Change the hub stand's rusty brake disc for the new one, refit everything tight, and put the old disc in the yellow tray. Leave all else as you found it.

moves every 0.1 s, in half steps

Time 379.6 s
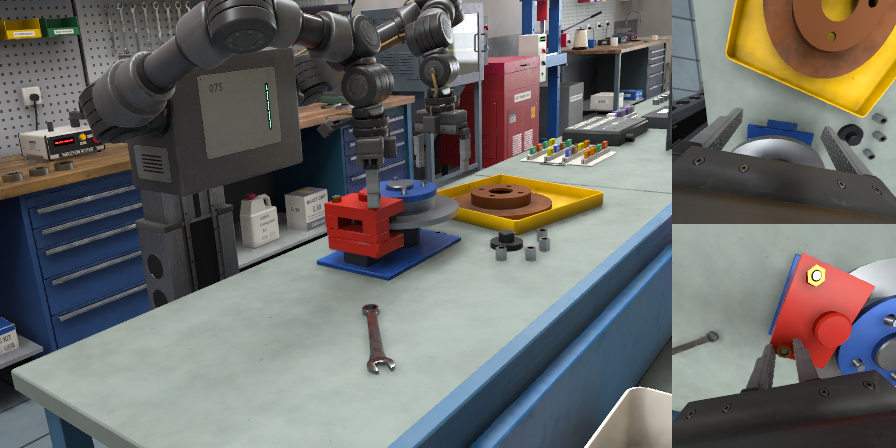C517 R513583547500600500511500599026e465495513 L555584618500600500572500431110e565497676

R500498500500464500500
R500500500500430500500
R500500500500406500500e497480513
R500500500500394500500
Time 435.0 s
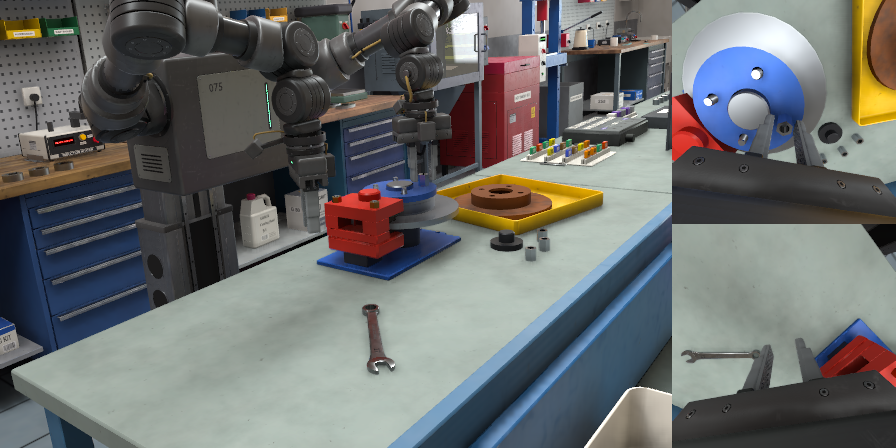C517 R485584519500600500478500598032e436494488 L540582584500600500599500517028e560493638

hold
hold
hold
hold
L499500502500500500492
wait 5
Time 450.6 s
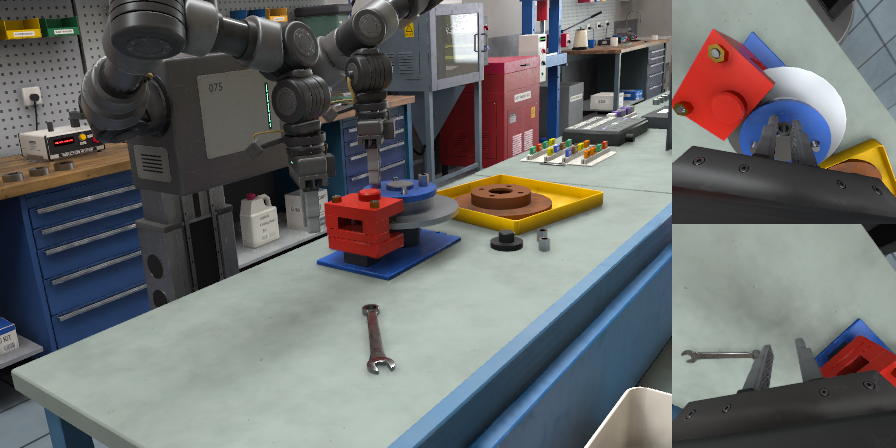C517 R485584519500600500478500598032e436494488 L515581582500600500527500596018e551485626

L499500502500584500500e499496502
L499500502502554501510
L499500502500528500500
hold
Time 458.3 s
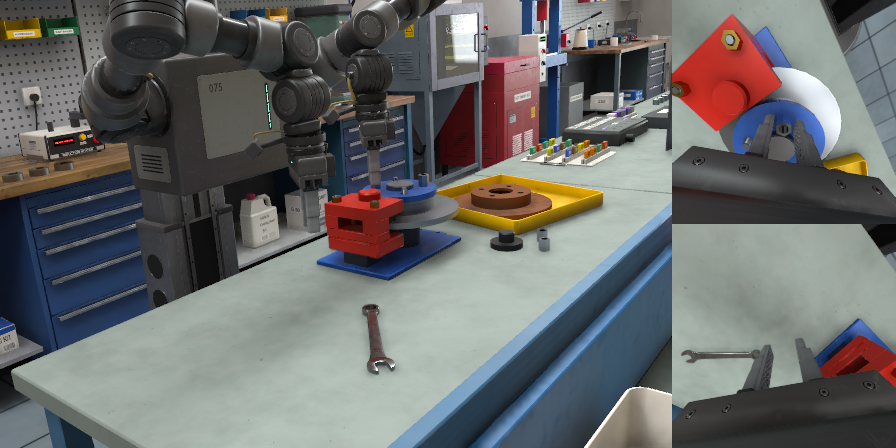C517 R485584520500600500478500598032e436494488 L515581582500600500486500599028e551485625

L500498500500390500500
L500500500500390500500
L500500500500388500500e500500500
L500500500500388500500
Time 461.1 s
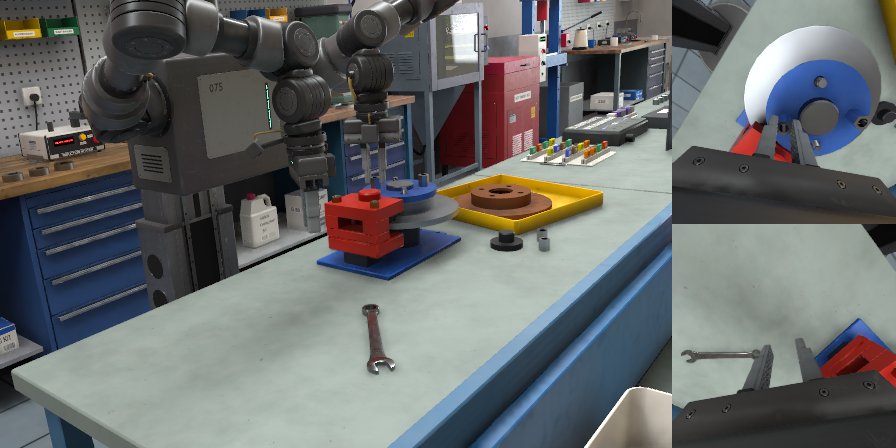C517 R485584520500600500478500598032e436494488 L515581582500600500598500480018e553489625

hold
L498500499500536500492
L498500499500574500500
L498500499500596500500e496494499
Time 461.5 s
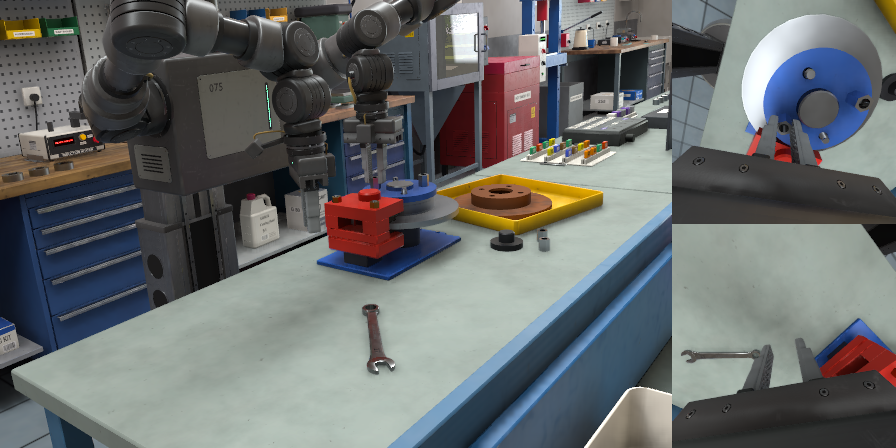C517 R485584520500600500478500598032e436494488 L515581582500600500585500447018e553489625

L497500500500608500500
L497500500500610500500
L497500500500610500500e497496500
L497500500500612500500
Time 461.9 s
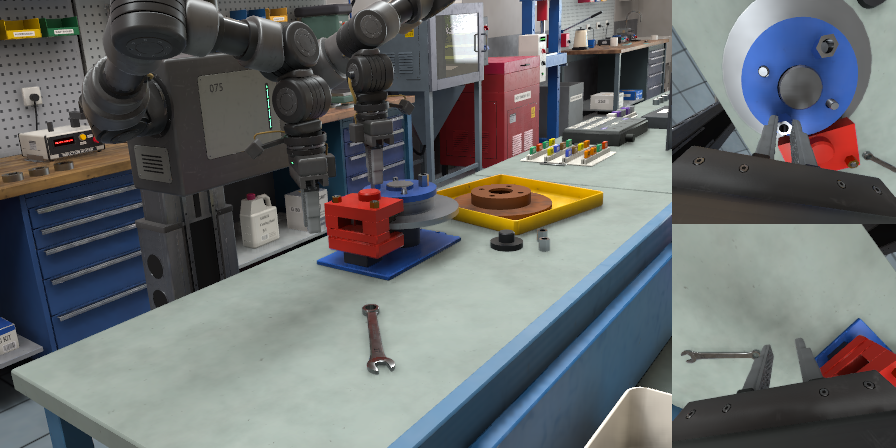C517 R485584520500600500478500598032e436494488 L515581582500600500518500402018e552488625

L497500500500612500500
L497500500500610500500e500496500
L497500500500610500500
L497500500500612500500e499494502
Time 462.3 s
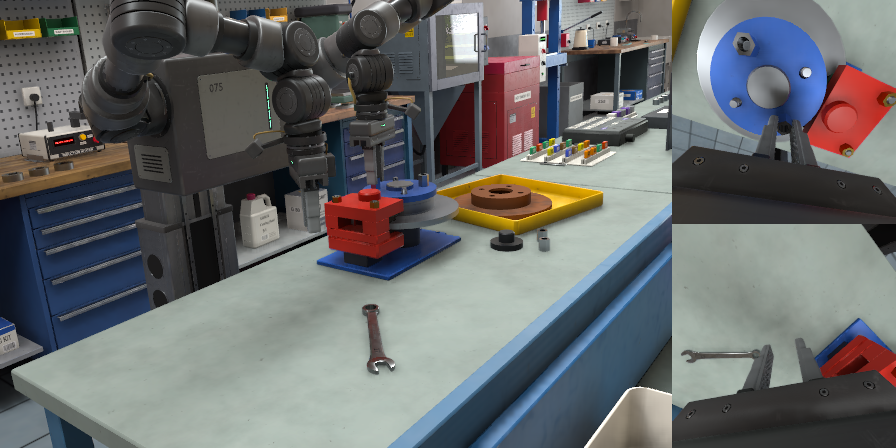C517 R485584519500600500478500598032e436494488 L515581582500600500439500420018e552487625

L497500500499612502500
L497500500499610502500
L499500502500610500500e497496500
L499500502500610500500
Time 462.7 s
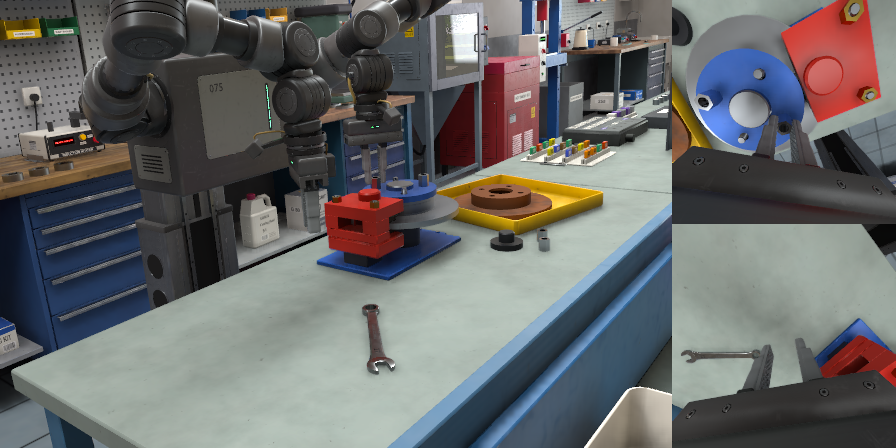C517 R485584519500600500478500598032e436494488 L515581582500600500400500491018e552487625

L499500502499612502500
L499500502499612502500e499496502
L499500502500612500500
L499500502500612500500
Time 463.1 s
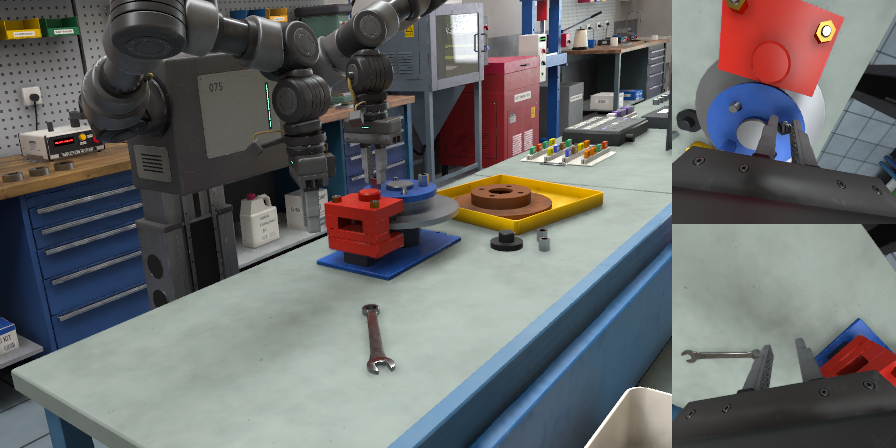C517 R485584519500600500478500598032e436494488 L515581582500600500427500568018e551486625

L499500502500612500500
L499500502500610500500e496496502
L499500502500612500500
L500500500500610500500
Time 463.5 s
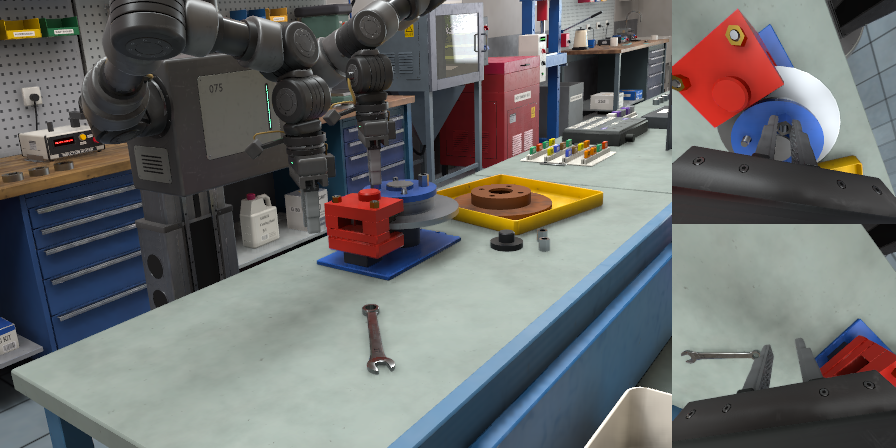C517 R485584519500600500478500598032e436494488 L515581582500600500501500600018e551486625

L500500500500608500500e498496499
L500500500500600500500
L500500500500586500510
L500500500500552500500
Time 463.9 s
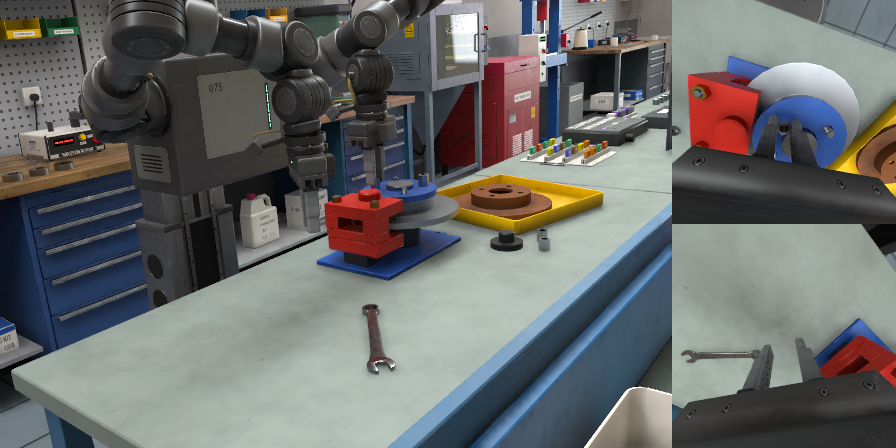C517 R485584519500600500478500598032e436494488 L515581582500600500564500577018e551485625

hold
hold
L497500500500494500500
L499500502500464500500
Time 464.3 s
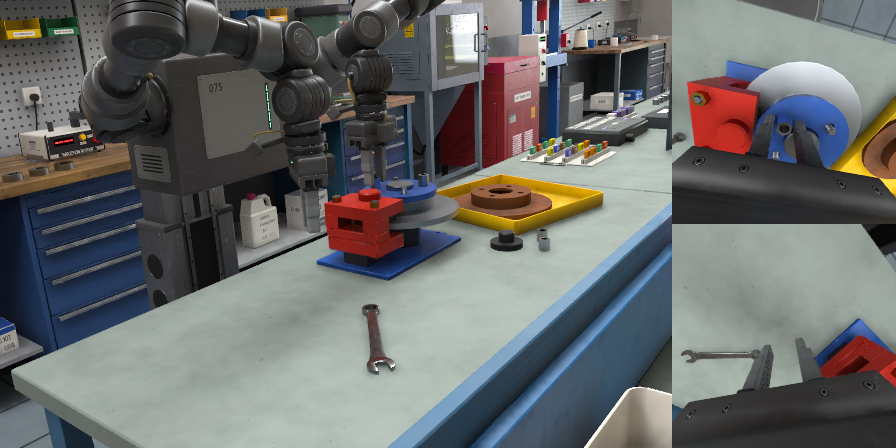C517 R485584520500600500478500598032e436494488 L515581582500600500563500578028e551485625

L500500500500430500500e499498502
L500500500500406500500
L500498500500394500500
L500500500500388500500e503502500
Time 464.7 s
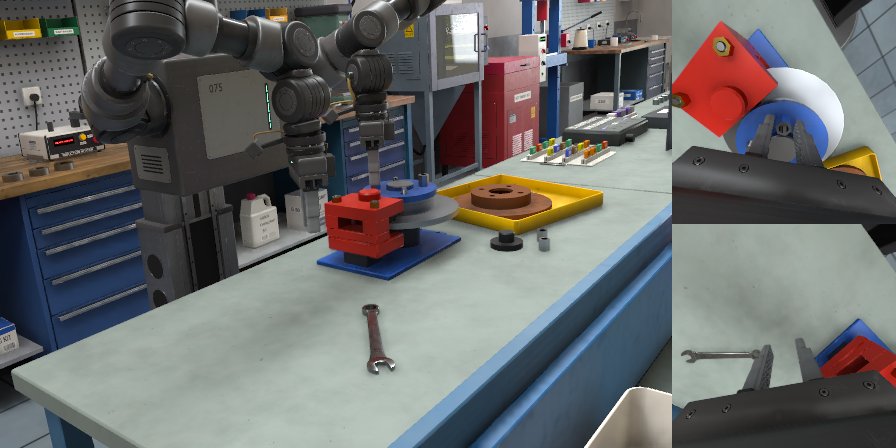C517 R485584519500600500478500598032e436494488 L515581582500600500497500600028e551486625

L500500500500388500500
L500500500500390500500
L500500500500388500500e502502501
L500500500500390500500
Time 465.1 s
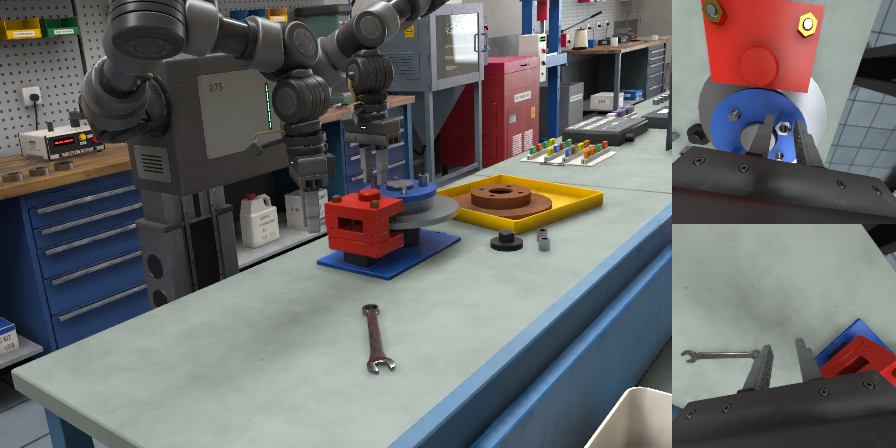C517 R485584519500600500478500598032e436494488 L515581582500600500424500565028e551486625

L500500500500388500500
L500500500500388500500e502500501
L500500500500388500500
L499500502500388500500
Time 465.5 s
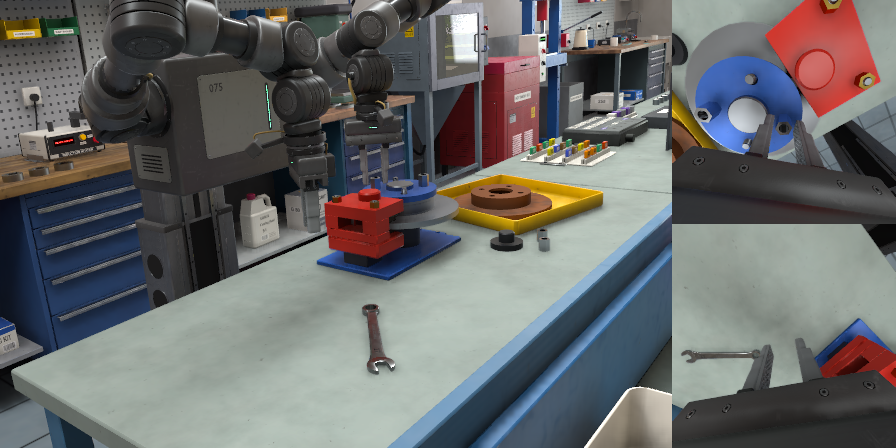C517 R485584519500600500478500598032e436494488 L515581582500600500401500486028e552487625

L499500502500390500500
L500500500500390500500e498498499
L500500500500388500500
L500498500500388500500
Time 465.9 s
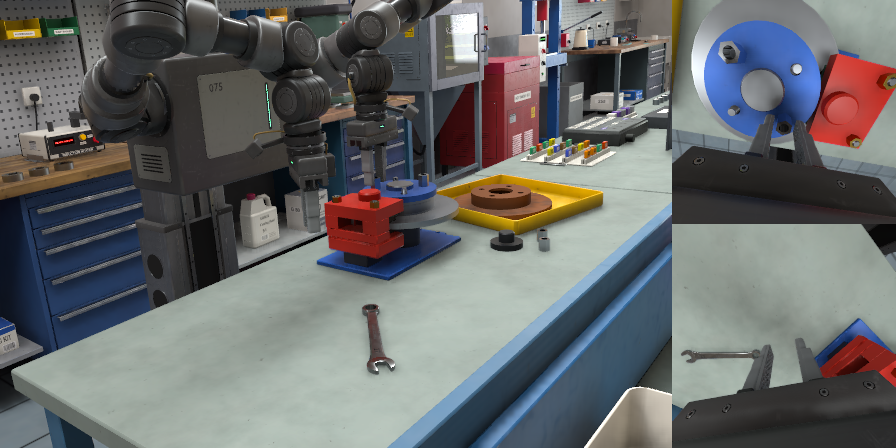C517 R485584519500600500478500598032e436494488 L515581582500600500443500418028e552487625

L500500500502388501500
L500500500502390501500e498500499
L500500500500388500500
L499498502501388498500
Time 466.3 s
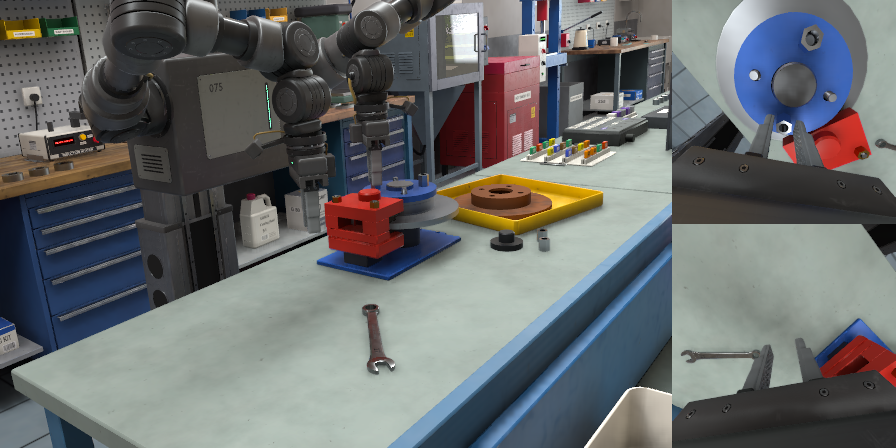C517 R485584519500600500478500598032e436494488 L515581582500600500523500403028e552488625

L499500502500390500500
L500500500500388500500e500502500
L500500500500390500500
L500500500500398500500
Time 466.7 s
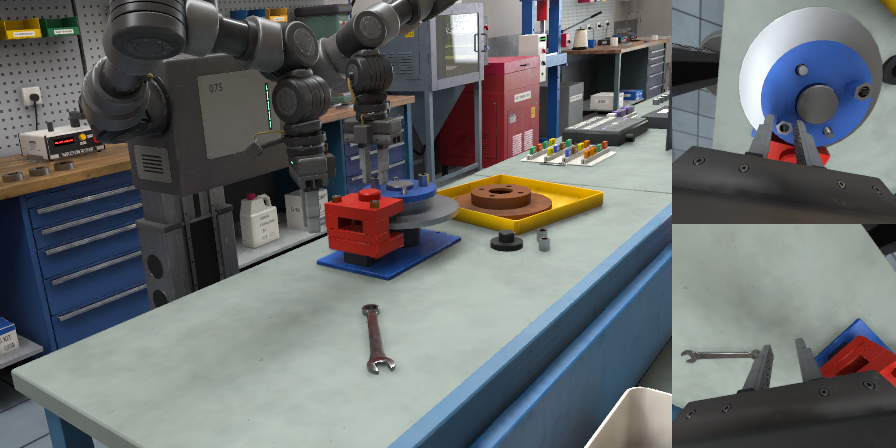C517 R485584520500600500478500598032e436494488 L515581582500600500587500450028e553489625

L500500500500414500500
L500500500502448501500e500498500
hold
L500500500500498500500
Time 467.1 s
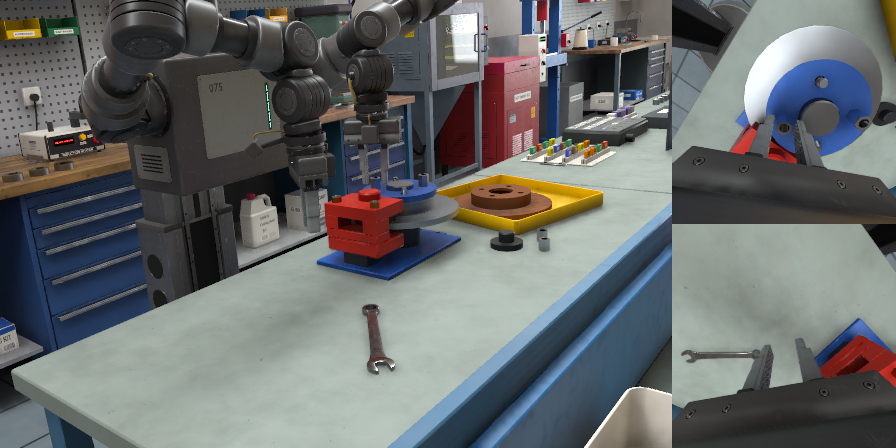C517 R485584519500600500478500598032e436494488 L515581582500600500598500480028e553489625

L500500500498500499482
hold
hold
hold
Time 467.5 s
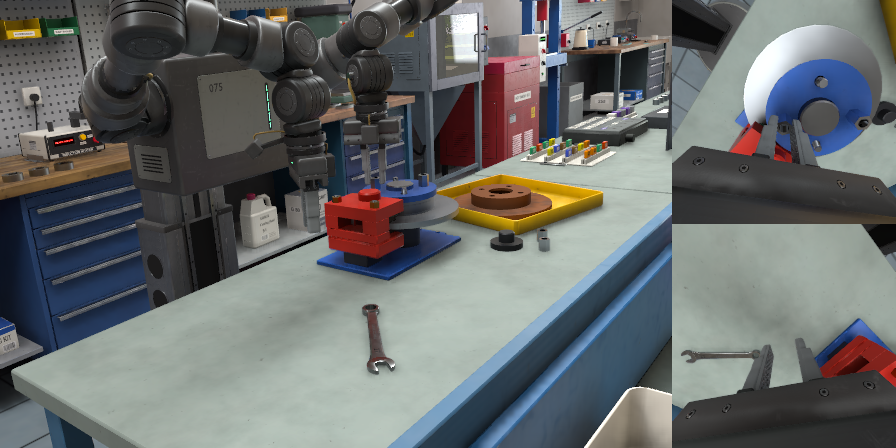C517 R485584519500600500478500598032e436494488 L515581582500600500598500480018e553489625

hold
hold
L499498502500536500492
L499498502500574500500
L499500502500596500500
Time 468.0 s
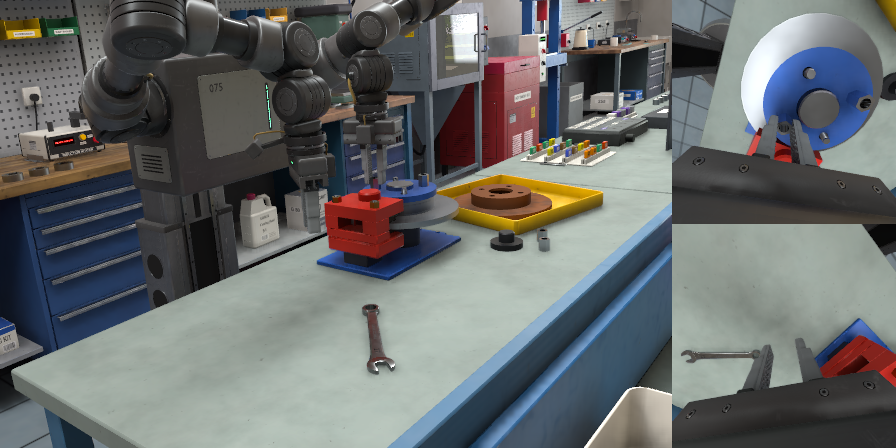C517 R485584519500600500478500598032e436494488 L515581582500600500585500447018e553489625

L499500502500606500500e497494500
L499500502500612500500
L499500502500610500500
L499500502500610500500e496496499
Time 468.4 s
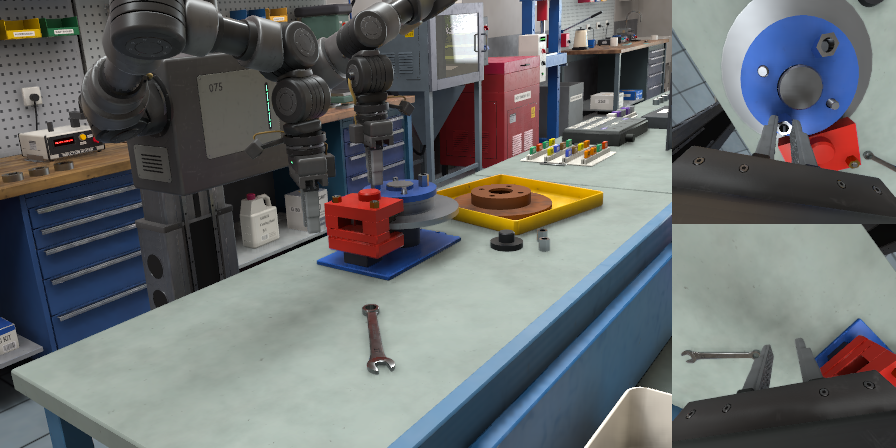C517 R485584519500600500478500598032e436494488 L515581582500600500519500402018e553489625

L499500502500610500500
L500500500500612500500
L500500500500614500500e497496500
L500500500500612500500
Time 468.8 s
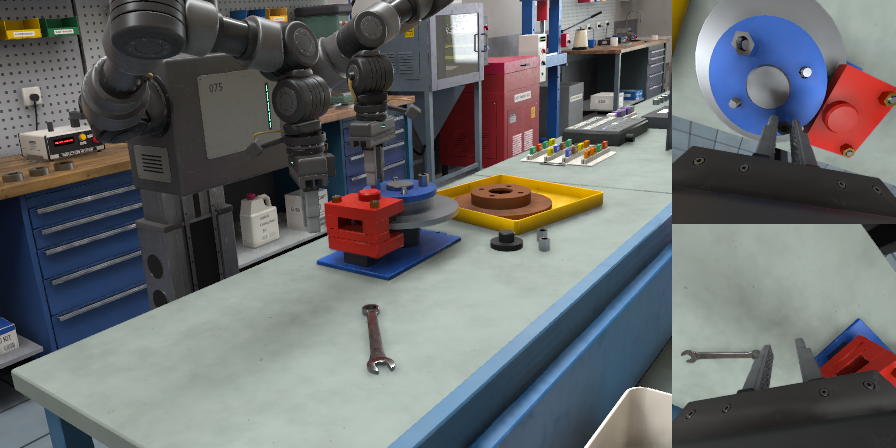C517 R485584520500600500478500598032e436494488 L515581582500600500439500420018e552488625

L500500500500612500500
L500500500500612500500
L500500500500612500500e497492500
L498500499500610500500
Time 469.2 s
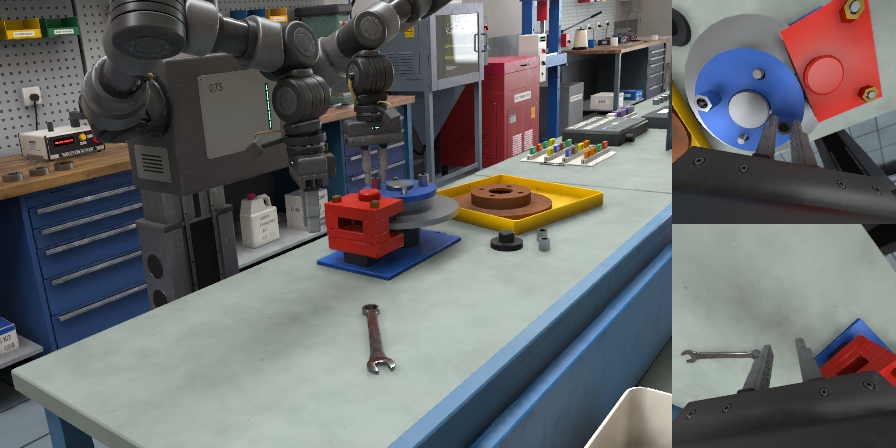C517 R485584520500600500478500598032e436494488 L515582582500600500400500491018e552487625

L498500499500610500500
L498500499499612502500
L497500500499612502500e498494503
L497500500500610500500
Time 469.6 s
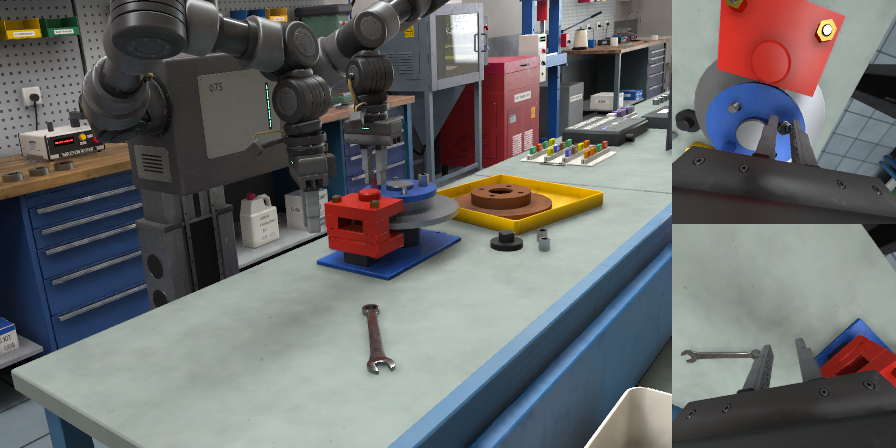C517 R485584520500600500478500598032e436494488 L515582582500600500427500568018e551486625

L497500500500612500500
L497500500499612502500
L497500500499612502500e498496503
L497500500499612502500
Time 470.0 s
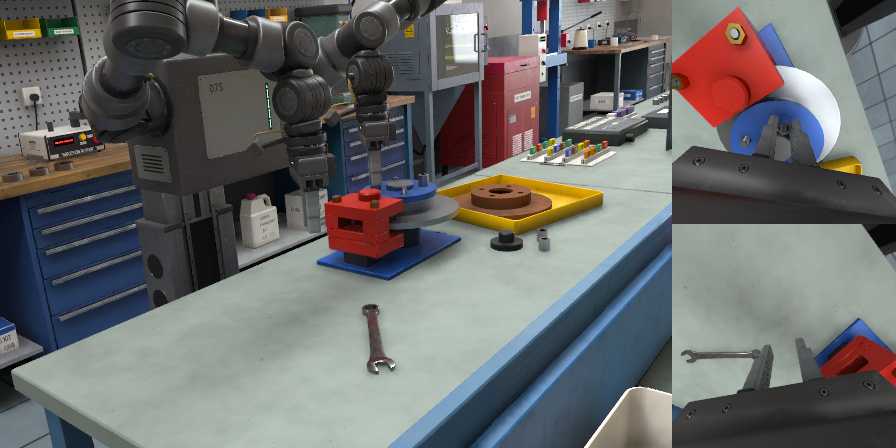C517 R485584520500600500478500598032e436494488 L515582582500600500501500600018e551486625

L497500500500610500500
L497498500500600500500
L497498500500588500510
L497498500500552500500e499496502
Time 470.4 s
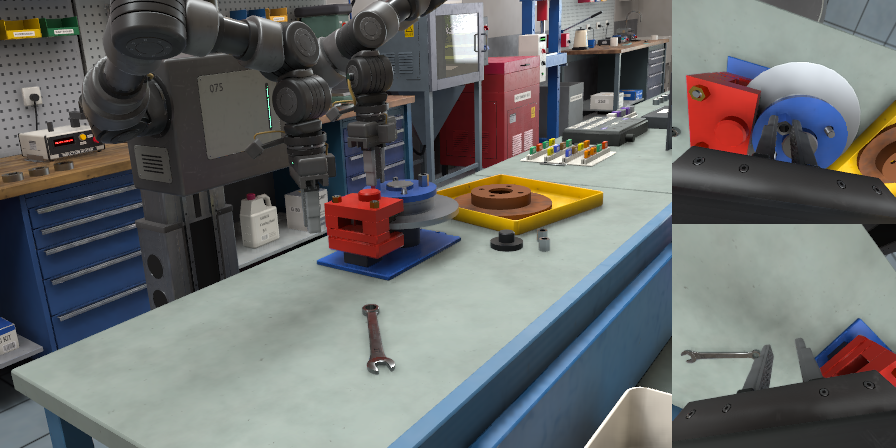C517 R485584519500600500478500598032e436494488 L515582582500600500564500577019e551486625

hold
L500500500500502500500
L500500500500494500500
L502500501500464500500
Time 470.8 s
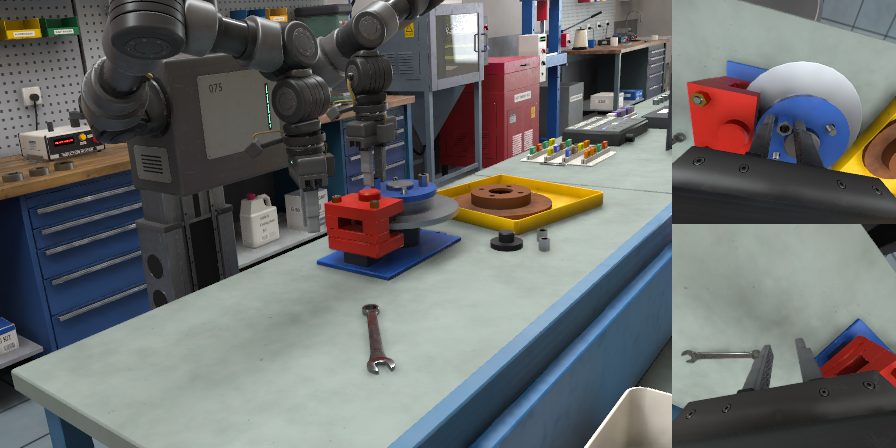C517 R485584519500600500478500598032e436494488 L515581582500600500563500578028e551485625

L502500501500430500500
L500500500500406500500e502500501
L498500499500392500500
L500500500500388500500
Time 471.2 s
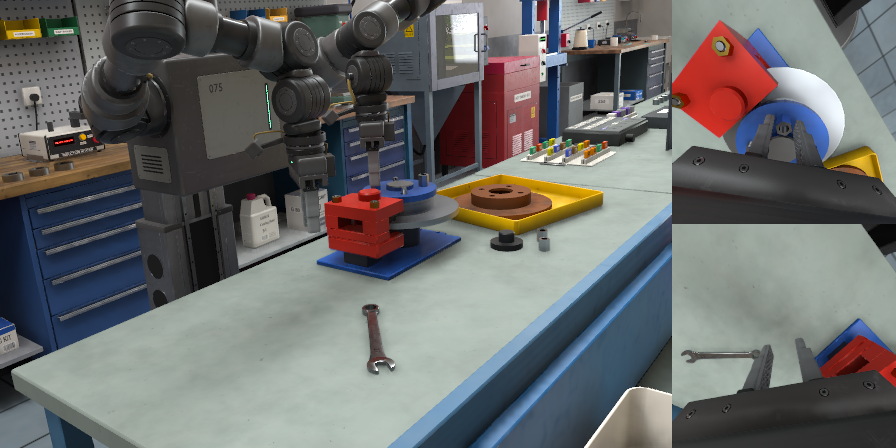C517 R485584520500600500478500598032e436494488 L515582582500600500496500600028e551486625

L500500500500388500500e502500501
L500500500500390500500
L500498500500390500500
L500498500500388500500e503502502
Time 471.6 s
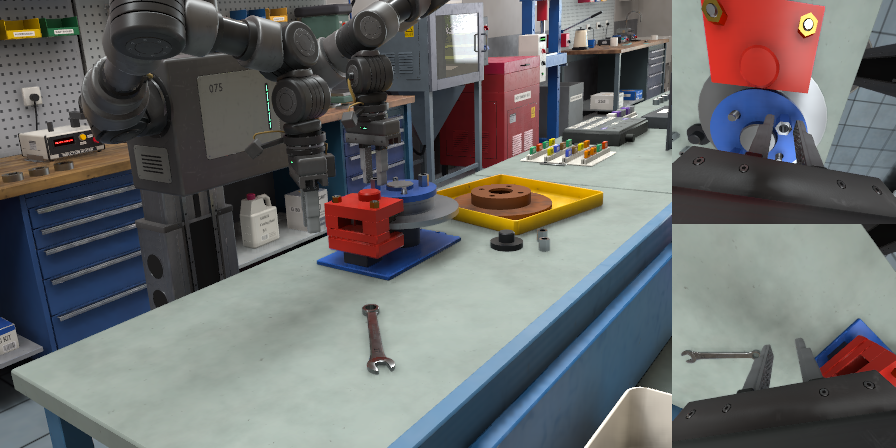C517 R485584519500600500478500598032e436494488 L515581582500600500424500565028e551487625

L499500502500388500500
L499502502500388500500
L500500500500390500500e502500501
L500500500500390500500
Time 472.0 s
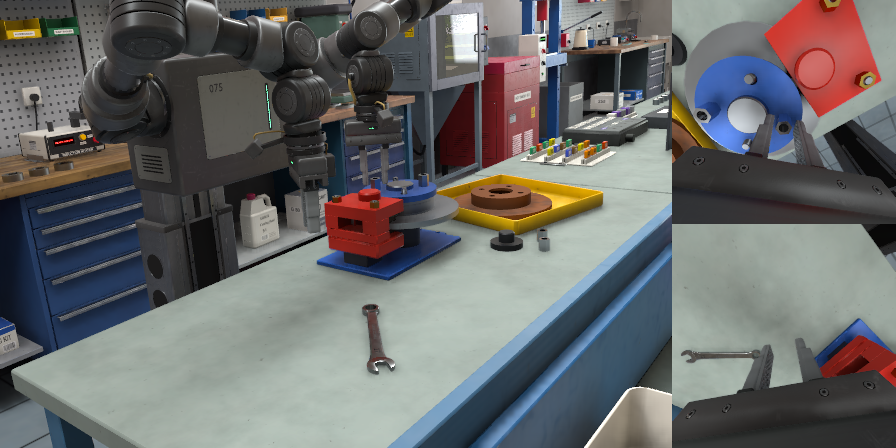C517 R485584519500600500478500598032e436494488 L515581582500600500401500487028e552487625

L500500500500388500500
L500500500500390500500e501502498
L500500500500390500500
L500500500500388500500
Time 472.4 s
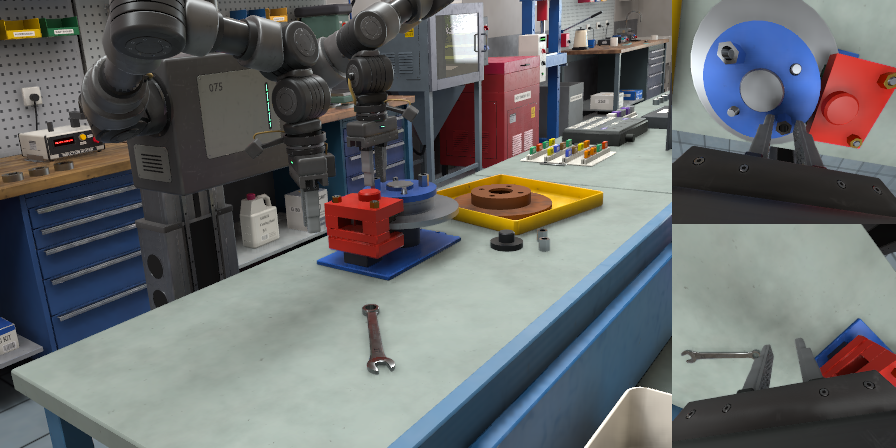C517 R485584519500600500478500598032e436494488 L515582582500600500443500418028e552488625

L499500502500386500500e500502500
L500498500500388500500
L500498500502390501500
L500500500502388501500e500502500
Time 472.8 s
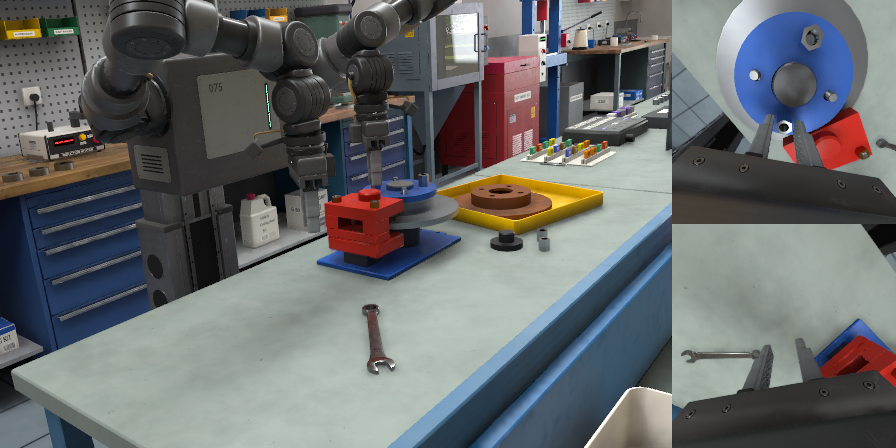C517 R485584520500600500478500598032e436494488 L515581582500600500523500403028e553489625

L500502500500388500500
L500500500500388500500
L499498502500390500500e500498500
L499500502500400500500
